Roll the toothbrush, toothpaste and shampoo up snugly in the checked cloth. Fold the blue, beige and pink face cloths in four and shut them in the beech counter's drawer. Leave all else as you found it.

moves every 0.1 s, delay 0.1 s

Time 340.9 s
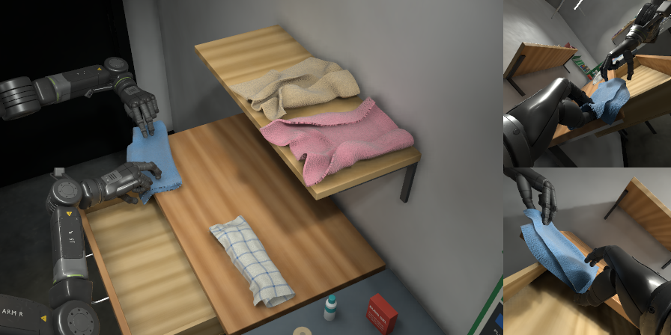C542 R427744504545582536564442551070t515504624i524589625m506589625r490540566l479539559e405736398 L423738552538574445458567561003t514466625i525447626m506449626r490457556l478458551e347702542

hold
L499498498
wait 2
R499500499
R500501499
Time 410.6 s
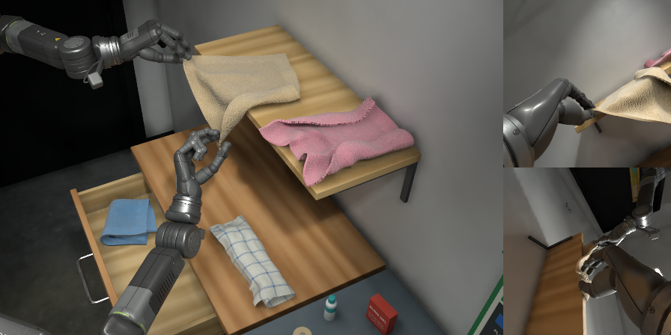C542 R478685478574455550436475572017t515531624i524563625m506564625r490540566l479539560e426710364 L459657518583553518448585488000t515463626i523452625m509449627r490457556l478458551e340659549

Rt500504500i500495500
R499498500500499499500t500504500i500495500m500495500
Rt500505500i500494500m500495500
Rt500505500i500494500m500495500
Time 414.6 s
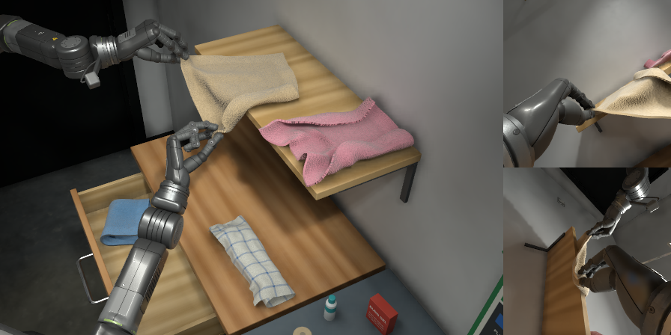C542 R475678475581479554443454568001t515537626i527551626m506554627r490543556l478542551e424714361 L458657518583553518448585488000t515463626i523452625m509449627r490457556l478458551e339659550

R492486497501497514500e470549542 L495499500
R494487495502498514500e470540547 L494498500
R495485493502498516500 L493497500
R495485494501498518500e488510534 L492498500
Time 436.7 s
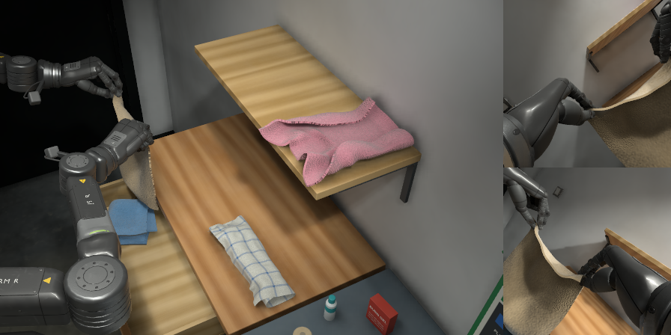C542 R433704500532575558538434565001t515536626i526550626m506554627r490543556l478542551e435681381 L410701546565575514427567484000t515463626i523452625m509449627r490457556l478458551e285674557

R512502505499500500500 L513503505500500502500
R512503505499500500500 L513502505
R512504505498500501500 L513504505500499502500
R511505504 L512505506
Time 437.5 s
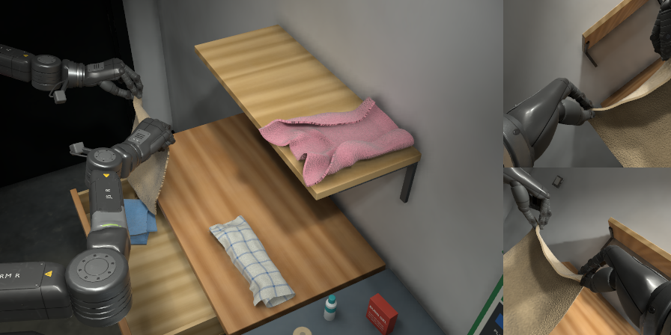C542 R444709505531578555539437567001t515536626i526550626m506554627r490543556l478542551e435680384 L422706552562578514424563483000t515463626i523452625m509449627r490457556l478458551e297672559

R511506505498500501500 L511507505500500501500
R511506504e499496507 L511508504499500502500
R510506504499500501500 L511507504
R510507504499500501500 L511507504500500502500
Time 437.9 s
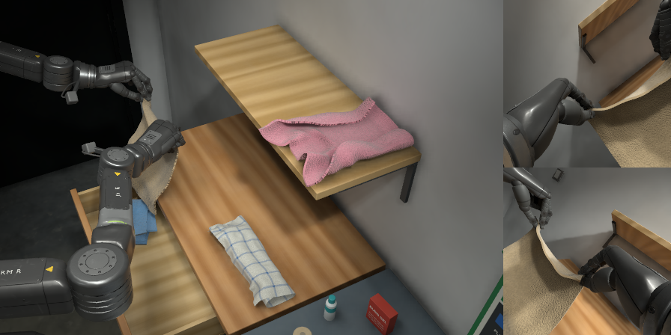C542 R448712507530579553540439569001t515536626i526550626m506554627r490543556l478542551e434680386 L427710555559579513423561482000t515463626i523452625m509449627r490457556l478458551e303672559

R510508504498500501500 L511508505500500502500
R510507504498500501500 L511507505500500502500
R510506504498501501500 L511508504500500503500
R510507504498500501500 L511508504500500503500
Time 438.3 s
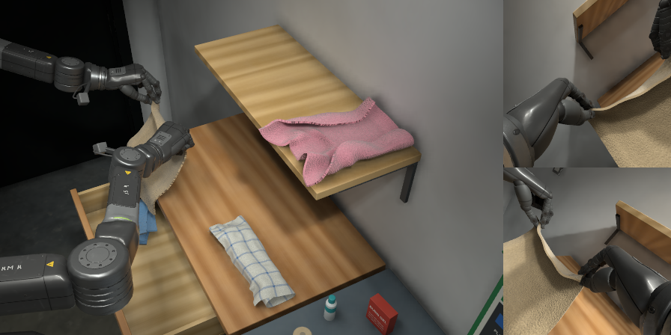C542 R453716510528581551541442570001t515536626i526550626m506554627r490543556l478542551e434680389 L432714557557581512421558482000t515463626i523452625m509449627r490457556l478458551e308672559

R510507504498500501500 L511508504
R510508504 L510509504500500501500
R509508504 L510509504
R509508503 L510509504
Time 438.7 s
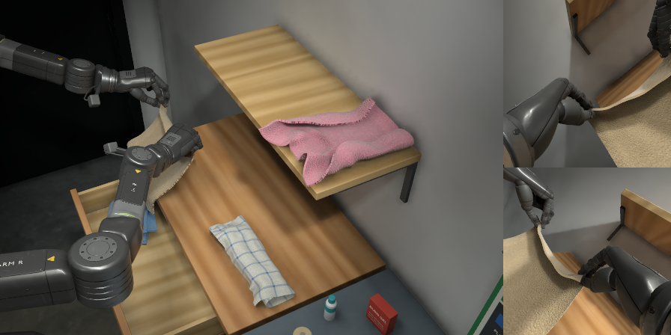C542 R457720512527583549542444572001t515536626i526550626m506554627r490543556l478542551e433681392 L436719559555583512419556482000t515463626i523452625m509449627r490457556l478458551e314673559

R510508503 L510510504
R510508504 L510510504
R509508504 L510509504
R510507504 L510507505
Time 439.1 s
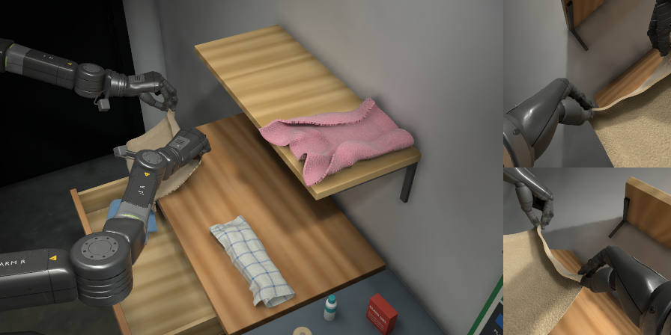C542 R462724514527583549541444572001t515536626i526550626m506554627r490543556l478542551e433683395 L441724562555583512419556482000t515463626i523452625m509449627r490457556l478458551e319676558

R510505504 L511506504
R510503504 L510503504
R508502503 L509502503
R506501502 L506500502
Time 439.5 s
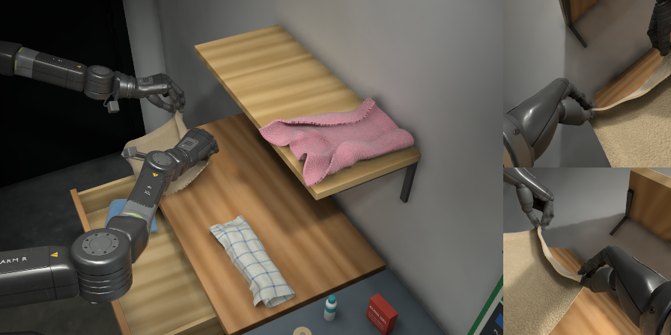C542 R466727516527583549542444572001t515536626i526550626m506554627r490543556l478542551e432685398 L446727564555583512419556482000t515463626i523452625m509449627r490457556l478458551e324679557

R504499501 L504499501
hold
hold
hold
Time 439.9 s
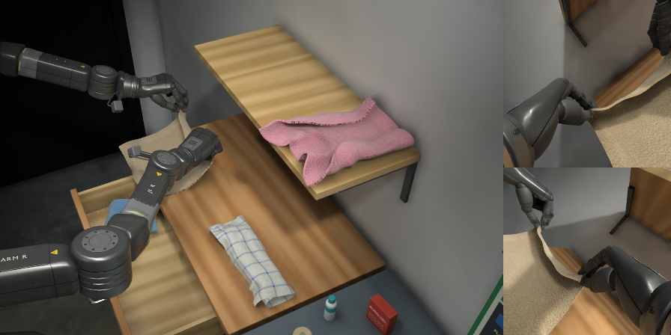C542 R468727517527583549542444572001t515536626i526550626m506554627r490543556l478542551e431685400 L447727565555583512419556482000t515463626i523452625m509449627r490457556l478458551e326679556

hold
hold
hold
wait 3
R499498498 L499497498e502496500
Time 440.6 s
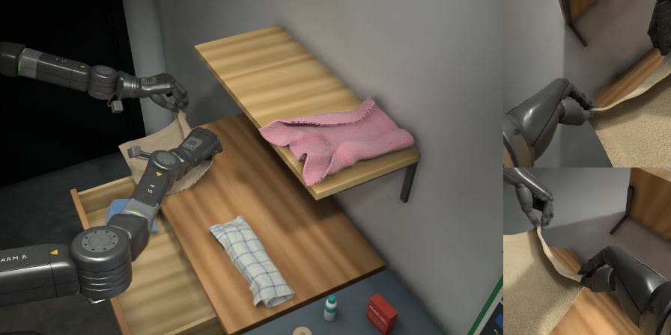C542 R468727517527583549542444572001t515536626i526550626m506554627r490543556l478542551e431685399 L447727565555583512419556482000t515463626i523452625m509449627r490457556l478458551e326679556

R498497498e501496501 L497495498e500495500
R496495497500500499500e501496499 L495492497500500499500e497497501
R494492496501500499500e501498496 L494490496
R492492495502499499500 L492489494500500498500
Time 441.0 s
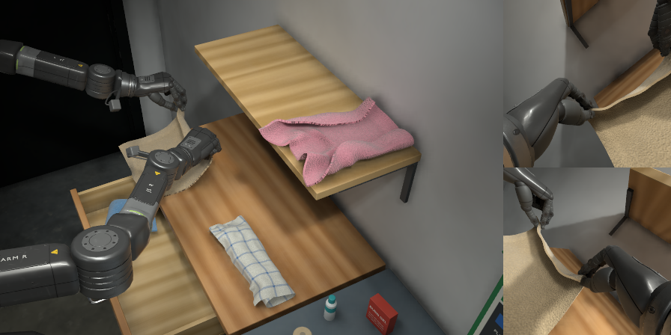C542 R467726516528582549541443572001t515536626i526550626m506554627r490543556l478542551e432684399 L446725564555582512420557482000t515463626i523452625m509449627r490457556l478458551e325678557

R492491494 L490489493501500498500
R491492493502500499500 L488490494501500498500
R490492493502500498500 L489490494500500497500
R490495493502500498500 L488492493500500497500
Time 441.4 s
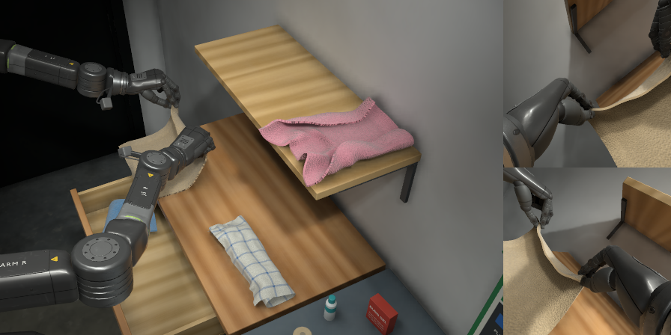C542 R463723514529581552540441570001t515536626i526550626m506554627r490543556l478542551e433685395 L442721562558580513421559483000t515463626i523452625m509449627r490457556l478458551e320677558

R490494493502500499500 L487492492501500498500
R488495493502500499500 L487493492501500498500
R488494492503500499500 L486493492500500497500
R488496492503500499500 L486495492500500497500
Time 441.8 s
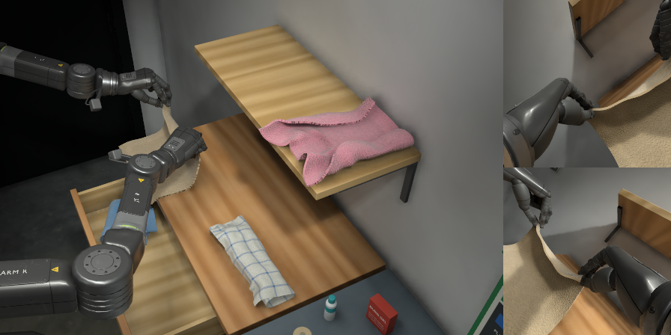C542 R459721512531578554538438568001t515536626i526550626m506554627r490543556l478542551e433687391 L437718559561578513424562483000t515463626i523452625m509449627r490457556l478458551e313679559

R489497492502500499500 L486496491501500498500
R489497492502500498500 L486497492501500498500
R488499492503500498500e499507493 L486498492501500497500
R488500492503500499500e499509493 L485500492501500497500
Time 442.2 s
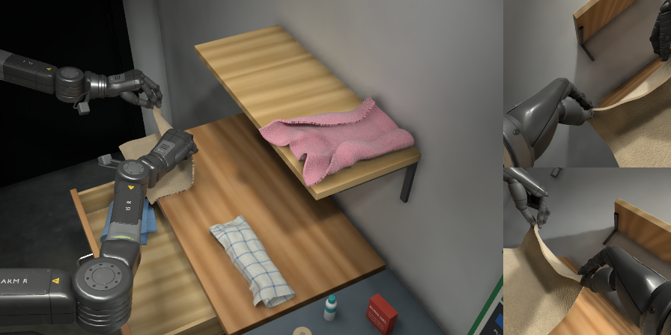C542 R454720509533576556537435566001t515536626i526550626m506554627r490543556l478542551e433691387 L431717556564576514426565483000t515463626i523452625m509449627r490457556l478458551e307681559

R488500493503500499500e498511493 L485500491501500497500
R488502493503499498500e498512493 L486501491500500497500
R488501493503500498500 L486502492500500497500
R489503492503500499500 L486504491501500497500
